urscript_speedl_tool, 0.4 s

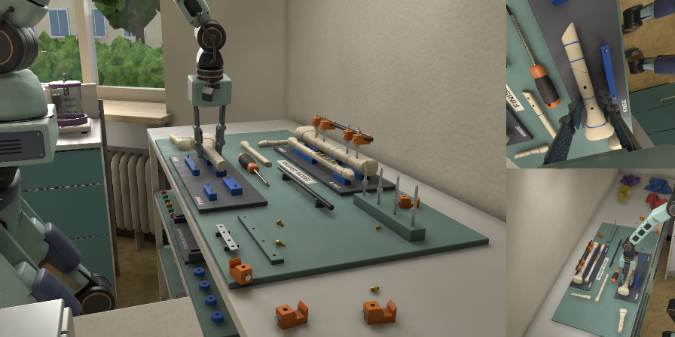R -112 291 1128, -5 99 16, -95 0 -30, 35. Base. Camera 357, 0 29 96, 100 0 0

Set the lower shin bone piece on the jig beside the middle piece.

speedl(in_tool([-0.004, 0.000, -0.022, 0.00, 0.00, 0.00]), a=5)
rq_move(184)
set_base([0.000, 0.000, 0.000])
